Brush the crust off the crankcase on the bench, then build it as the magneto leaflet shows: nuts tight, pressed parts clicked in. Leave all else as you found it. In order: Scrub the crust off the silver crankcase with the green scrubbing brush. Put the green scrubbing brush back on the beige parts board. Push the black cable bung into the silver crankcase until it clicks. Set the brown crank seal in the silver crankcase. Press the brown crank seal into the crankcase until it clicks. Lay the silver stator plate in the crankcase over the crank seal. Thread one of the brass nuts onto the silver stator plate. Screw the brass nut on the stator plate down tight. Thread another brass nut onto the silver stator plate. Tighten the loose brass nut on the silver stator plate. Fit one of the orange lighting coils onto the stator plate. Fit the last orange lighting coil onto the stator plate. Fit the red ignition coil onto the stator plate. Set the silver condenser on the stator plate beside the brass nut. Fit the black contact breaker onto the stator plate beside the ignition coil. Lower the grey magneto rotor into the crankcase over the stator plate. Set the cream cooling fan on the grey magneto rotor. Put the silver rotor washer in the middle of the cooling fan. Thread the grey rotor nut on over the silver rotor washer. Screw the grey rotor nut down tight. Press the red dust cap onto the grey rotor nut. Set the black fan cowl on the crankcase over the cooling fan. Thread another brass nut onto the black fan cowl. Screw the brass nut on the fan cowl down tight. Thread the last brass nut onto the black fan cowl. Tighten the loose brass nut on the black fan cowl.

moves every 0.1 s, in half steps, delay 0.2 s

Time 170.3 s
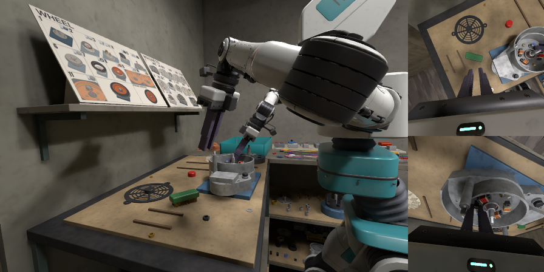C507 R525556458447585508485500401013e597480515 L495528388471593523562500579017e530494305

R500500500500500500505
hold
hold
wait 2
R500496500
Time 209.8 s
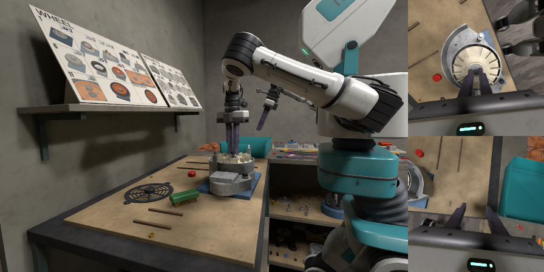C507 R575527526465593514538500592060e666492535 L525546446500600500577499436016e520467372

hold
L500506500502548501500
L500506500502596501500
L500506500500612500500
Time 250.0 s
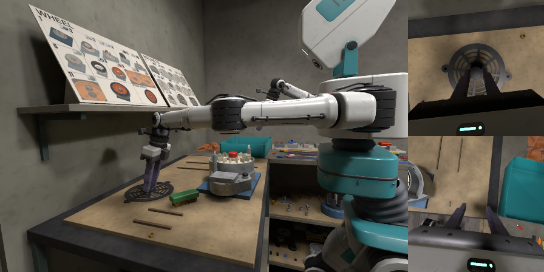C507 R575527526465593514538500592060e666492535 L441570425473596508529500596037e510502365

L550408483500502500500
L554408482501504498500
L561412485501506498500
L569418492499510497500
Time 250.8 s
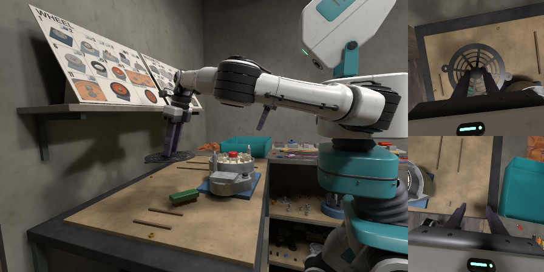C507 R575527526465593514538500592060e666492535 L470534423474596511540500592037e512486346

L599492542501518498500
L598498546501518498500
L599502549499518497500
L599502549501516498500
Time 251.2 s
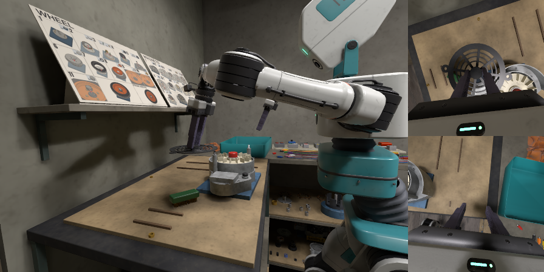C507 R575527526465593514538500592060e666492535 L489533430476596514550500586037e512484348

L597502548501516498500
L596502545500514500500
L589502542500512500500
L578500536500508500500
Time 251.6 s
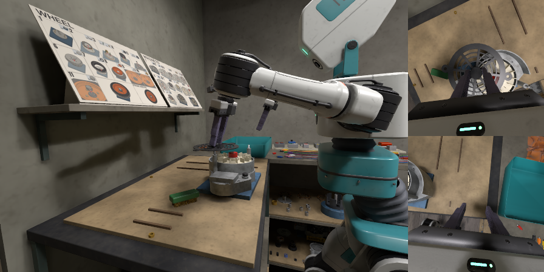C507 R575527526465593514538500592060e666492535 L514533442478596516561501579037e512482357

L556500526501506498500
L533500515
L515500506
hold
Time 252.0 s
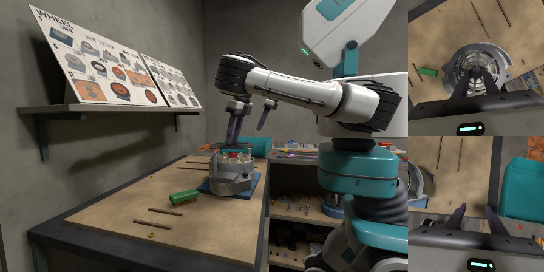C507 R575527526465593514538500592060e666492535 L524534447479596517564500577037e513480365

hold
hold
L499508502e501496498
L499518502
L500520500
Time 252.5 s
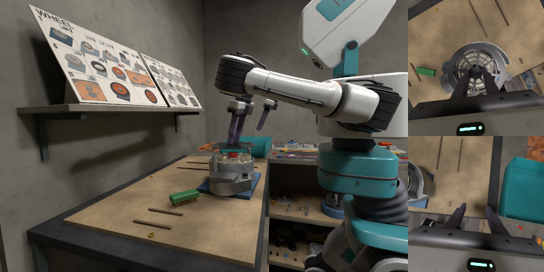C507 R575527526465593514538500592060e666492535 L525534447479596517564500577037e513480365

L499520497
L500520500
L500518500
hold
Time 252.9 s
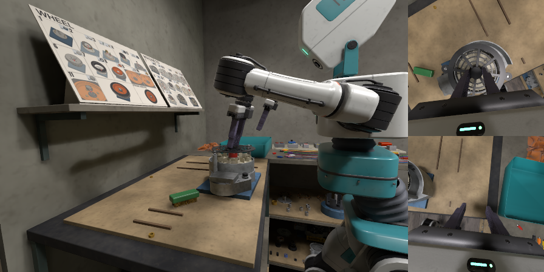C507 R575527526465593514538500592060e666492535 L524538447479596517564500577037e513482365

hold
hold
L500500500
hold
hold
hold
L500500500500500500510
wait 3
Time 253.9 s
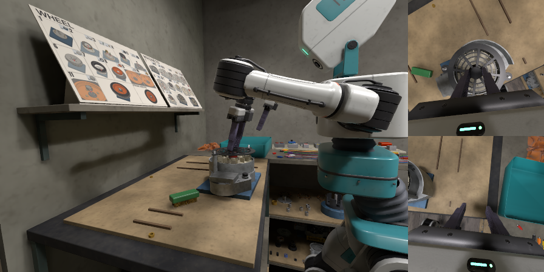C507 R575527526465593514538500592060e666492535 L524540447479596517564500577037e513482365

hold
hold
L500494500
L500482500
L496466494502494501500
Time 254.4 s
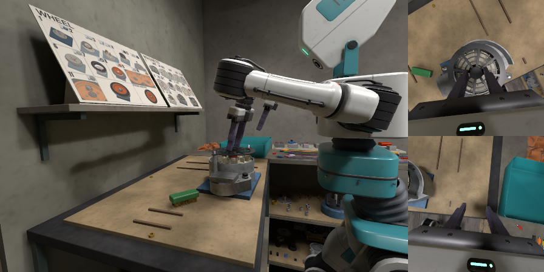C507 R575527526465593514538500592060e666492535 L524540447479596517564500577047e513482365

L487450482503484497500
L476452467505468491500
L462478447511442487500
L453504433513422483500
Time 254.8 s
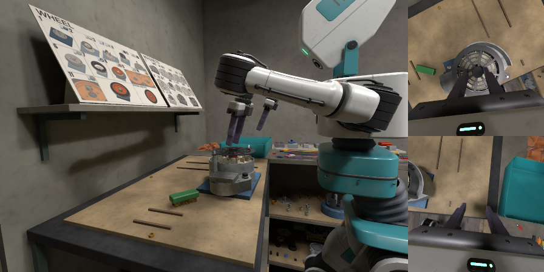C507 R575527526465593514538500592060e666492535 L523531444479596517557498582047e513478361

L453518433513412482500
L455522438513408482500e503514437
L459522444513408482500e506512440
L463520445513406483500
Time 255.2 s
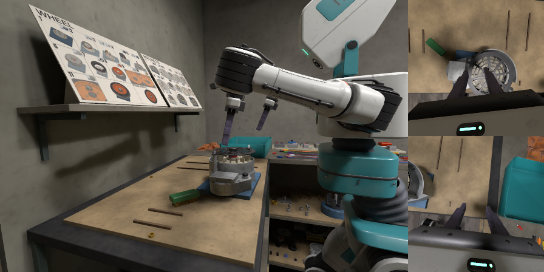C507 R575527526465593514538500592060e666492535 L511533429482597515490483598047e513482346

L464520448513406483500
L465518450512406485476
L467518453510406485500
L467518453510406485500
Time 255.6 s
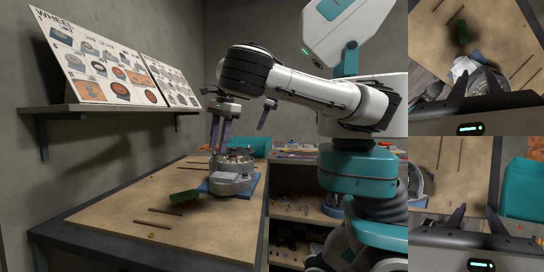C507 R575527526465593514538500592060e666492535 L503537417485598513426480565047e515485335

L468518454510404485500e512506464
L468518454509404486500
L468516456509406488500
L470516456509406488500
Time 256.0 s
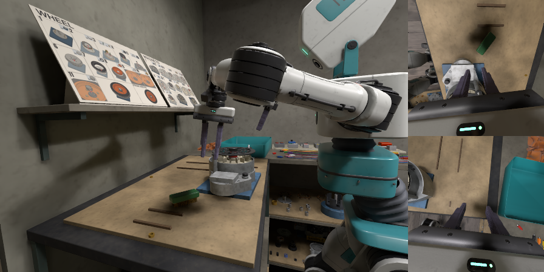C507 R575527526465593514538500592060e666492535 L497541408488599510401487506023e517488327

L470516456507404488500
L470518456507404488500
L468518456506404490500e510506478
L468516456504404491500e509502482
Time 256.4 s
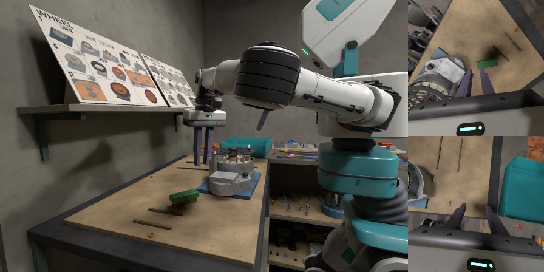C507 R575527526465593514538500592060e666492535 L490544398491599509422498438023e519491321

L468514456504404491500e508504484
L467518453504406491500e508508484
L467518451503406493500e508508486
L467518451501404492500e507506488
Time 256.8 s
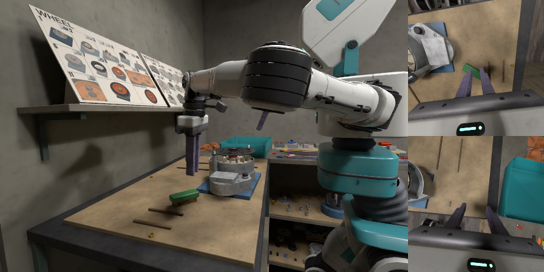C507 R575527526465593514538500592060e666492535 L483548388493600506484505401023e521492317

L464518450501404492500e506504490
L462520447500404494500
L459522444500404496500
L457524439500404496500
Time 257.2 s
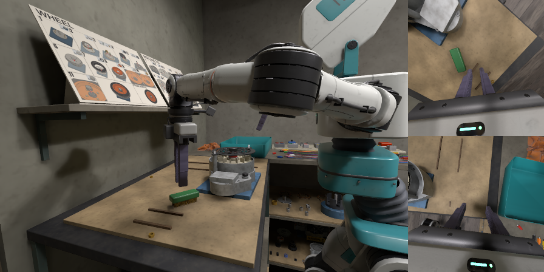C507 R575527526465593514538500592060e666492535 L475552377497600504554505416023e522493315

L453526433500404496500
L454532435498412495500
L462546447497432497500
L474550467498456499500
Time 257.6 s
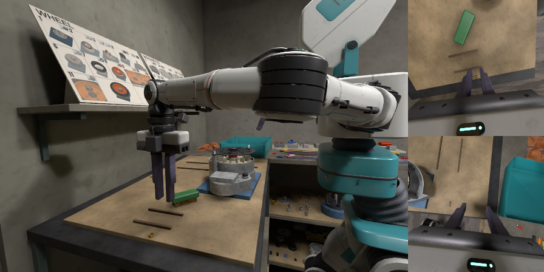C507 R575527526465593514538500592060e666492535 L465558363499600501597501474023e523496314

L489540485499480502500
L497526497499496502500
L500512500
hold
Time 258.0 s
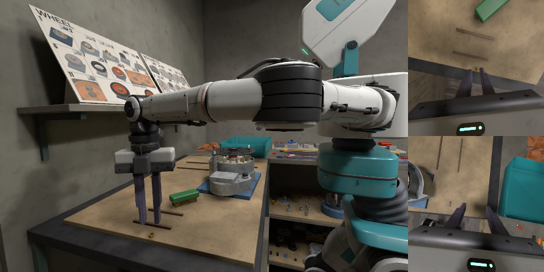C507 R575527526465593514538500592060e666492535 L460568357500600500600500503023e522498314

hold
L500512500
L500524500e500502500
L501528498e500502500
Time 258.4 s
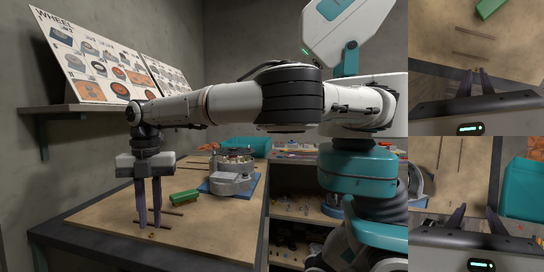C507 R575527526465593514538500592060e666492535 L460569357500600500600500502023e522499314

L502526501e500504500
L502516501e500500500
L500506500e500500500
hold
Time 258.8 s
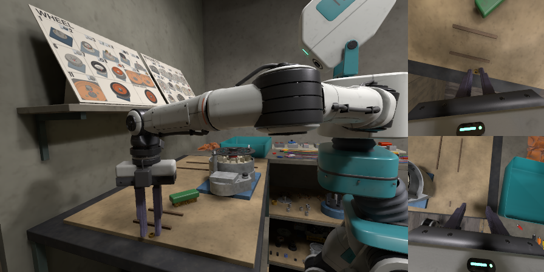C507 R575527526465593514538500592060e666492535 L461575357500600500600500502023e522499314

hold
hold
L500500500500502500477
hold
hold
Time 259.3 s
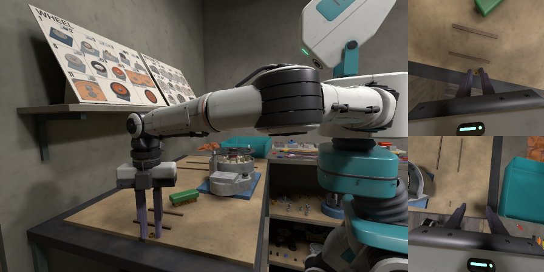C507 R575527526465593514538500592060e666492535 L461575357500600500600500501023e522499314

hold
hold
hold
L501492503
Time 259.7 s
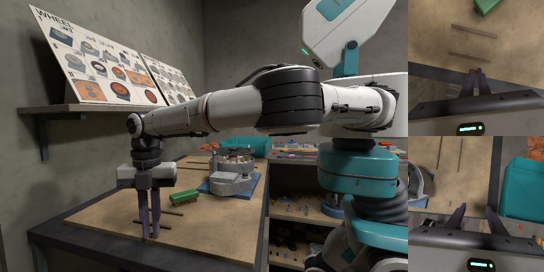C507 R575527526465593514538500592060e666492535 L461575357500600500600500501012e522499314

L502478505
L512466520500502500500
L527462542500504500500
L538460564500508500500
L544460577499512497500
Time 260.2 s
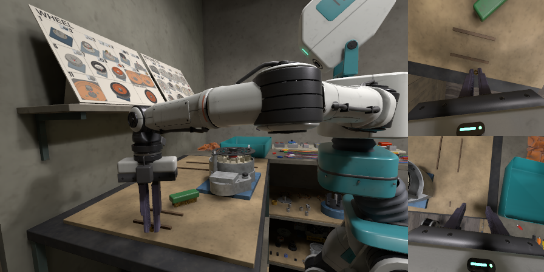C507 R575527526465593514538500592060e666492535 L462569360499600500600501500012e522497314

L546458582499512497500
L548458582501514498500
L548458581503516499500e486476531
L547458580501516498500
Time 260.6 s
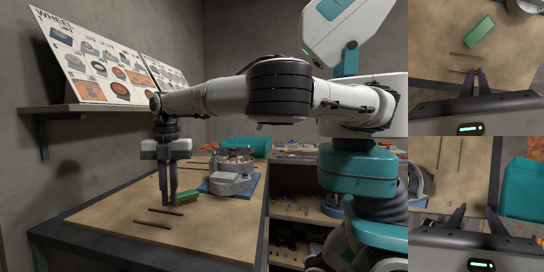C507 R575527526465593514538500592060e666492536 L472560377500600499600500492012e519494320

L547458580500516500500
L548460582500518500500
L547460580500518500500
L546458582501516498500
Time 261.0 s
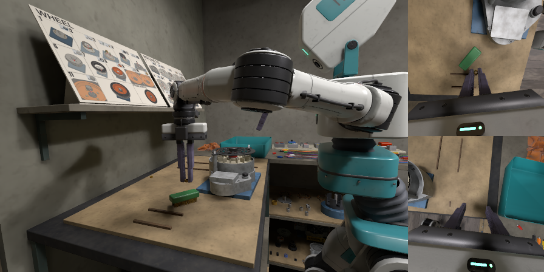C507 R575527526465593514538500592060e666492535 L484550397499600500597500477012e516489329

L546458582501516498500
L546458582502514501500
L547458580502512501500
L545460577500512500500e500468568
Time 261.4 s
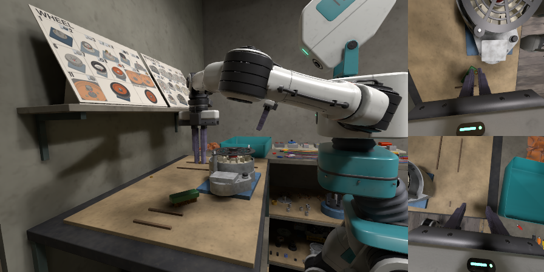C507 R575527526465593514538500592060e666492535 L495540415500600500594500466012e513484343

L540468569500510500500
L531480555500506500500
L519496533
L509510516503502499500
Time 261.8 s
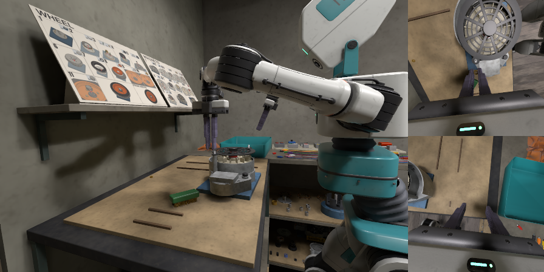C507 R575527526465593514538500592060e666492535 L503534429499600500591500459012e513478357

L502516505
hold
L500502500
hold
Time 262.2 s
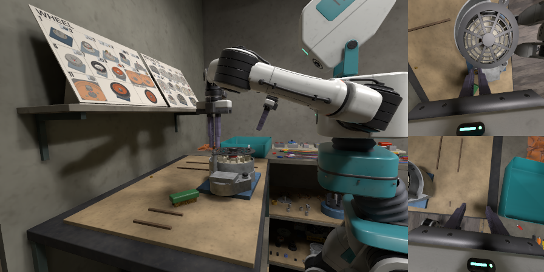C507 R575527526465593514538500592060e666492535 L505535432500600500591500458012e513479358

hold
L500510500
L500520500
L501522498
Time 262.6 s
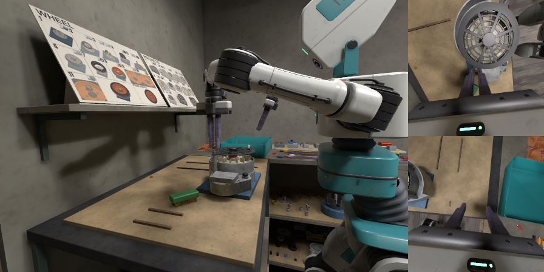C507 R575527526465593514538500592060e666492535 L505537432500600500591500458012e513480358

L500518500
L500514500
L500506500498500499500
hold
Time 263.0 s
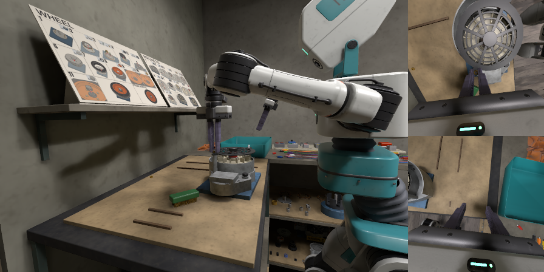C507 R575527526465593514538500592060e666492535 L505540432500600501591501458012e512481358

hold
L500504500500548500500
L500504500500598500500
L500504500500614500500
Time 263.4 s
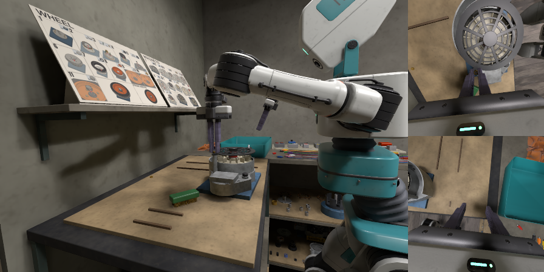C507 R575527526465593514538500592060e666492535 L505540432500600500578500437012e512482358

L500502500500614500500
L500502500500616500500
L500502500500616500500
L500502500500616500500e499504502
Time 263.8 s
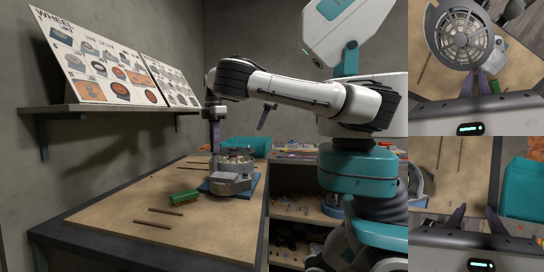C507 R575527526465593514538500592060e666492535 L505540432500600500513500401012e512485358

L500502500500616500500
L500502500500616500500
L500502500500616500500
L500502500500614500500
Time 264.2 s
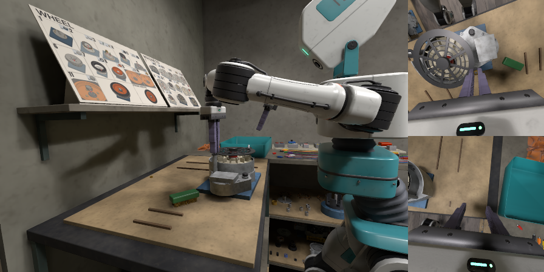C507 R575527526465593514538500592060e666492535 L505540432500600500425500434012e511486358

L499502502500614500500
L499502502500616500500
L499500502500616500500
L499500502500614500500
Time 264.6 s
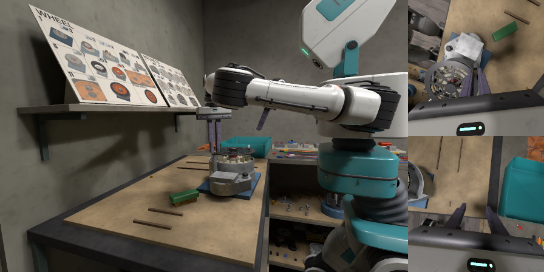C507 R575527526465593514538500592060e666492535 L505540432500600500401500516012e511489359

L499500502500614500500e500502500
L499500502500614500500
L499500502500614500500
L501500503500614500500e501496498
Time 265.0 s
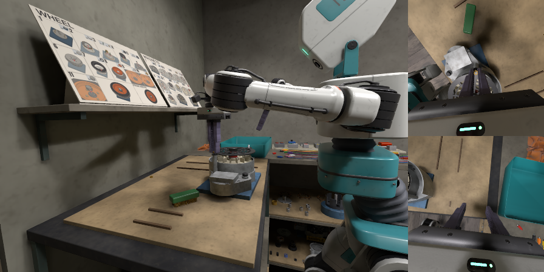C507 R575527526465593514538500592060e666492535 L505540432500600500440501580012e511490360

L501500503500614500500e503484499
L502500501500616500500
L502500501500616500500
L502500501500614500500
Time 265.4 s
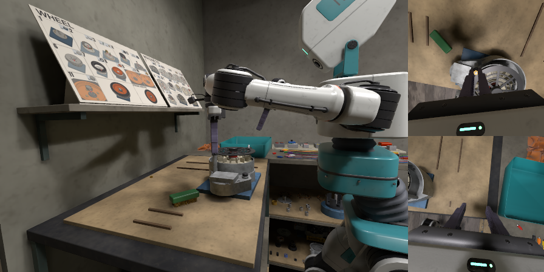C507 R575527526465593514538500592060e666492535 L505540432500600500533500594012e511489359

L502500501500612500500
L502498501500600500500
L502498501500580500510e500498500
L502498501500546500507
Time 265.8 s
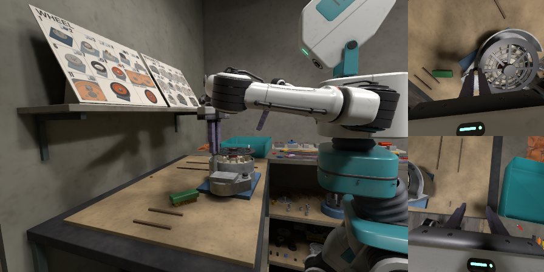C507 R575527526465593514538500592060e666492535 L505540432500600500587500550012e511491360

hold
hold
hold
hold
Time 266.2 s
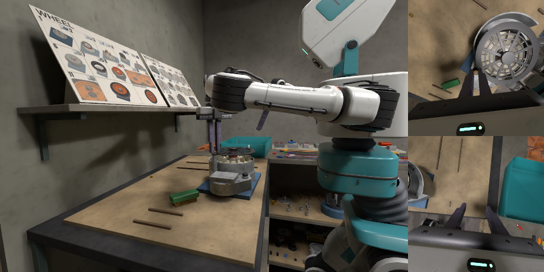C507 R575527526465593514538500592060e666492535 L505540432500600500595500531019e511490360

L498502499500492500500
L498500499500450500500
L498496499500406500500
L500496500501386498500
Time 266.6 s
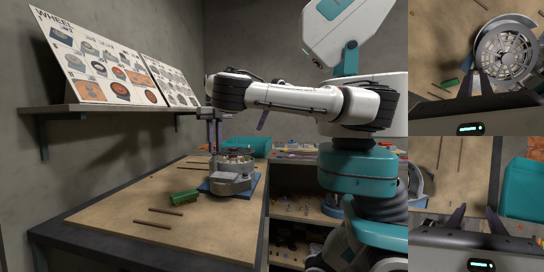C507 R575527526465593514538500592060e666492535 L505540432500600500589500546019e511490360

L500498500501382498500
L500498500500382500500e503486499
L500498500500382500500
L500500500500382500500
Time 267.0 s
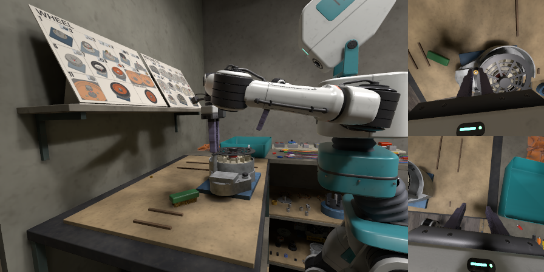C507 R575527526465593514538500592060e666492535 L505539432500600500510500600019e511488359

L500500500500382500500
L500500500500382500500
L500500500500382500500
L500500500500382500500e503486497
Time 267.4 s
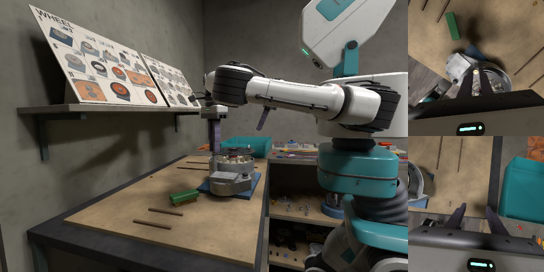C507 R575527526465593514538500592060e666492535 L505539432500600500428500569019e511486359

L500500500500382500500
L500500500502382501500
L500500500502384501500
L500500500500384500500
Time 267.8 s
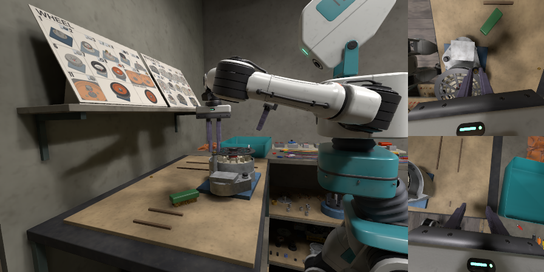C507 R575527526465593514538500592060e666492535 L505539432500600500400500498019e512484358

L500500500500382500500
L500500500500382500500e505482498
L500500500500382500500
L500498500500382500500
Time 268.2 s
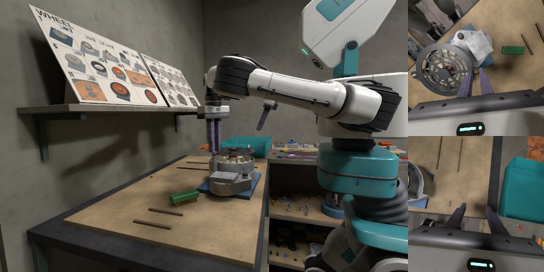C507 R575527526465593514538500592060e666492535 L505539432500600500439500421019e513481358

L500500500500382500500
L500500500500382500500
L500502500500386500500
L500502500500400500500
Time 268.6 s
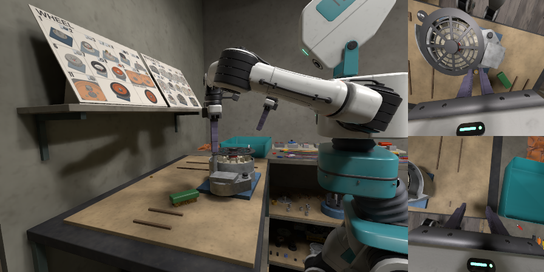C507 R575527526465593514538500592060e666492535 L505539432500600500524500403019e513479358

L500504500500420500481
L500502500500454500500e503490499
hold
L500500500500498500500
